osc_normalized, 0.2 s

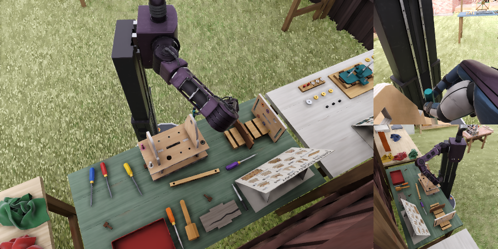R 199 -190 283, -67 -25 -70, -37 93 2, 1, tips 13 31 104, 14 50 105, 5 38 53, -9 36 47, -18 35 43. Base. Camera 112 -837 1300, 3 49 -87, 100 -5 1

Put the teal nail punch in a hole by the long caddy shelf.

[-0.010, 0.010, -0.022, 0.000, 0.000, 0.000, 0.99, 0.000, 0.000, 0.000, 0.000, 0.000, 0.000, 0.000, 0.000, 0.000, 0.000, 0.000, 0.000, 0.000, 0.000, 0.000, 0.000, 0.000, 0.000]
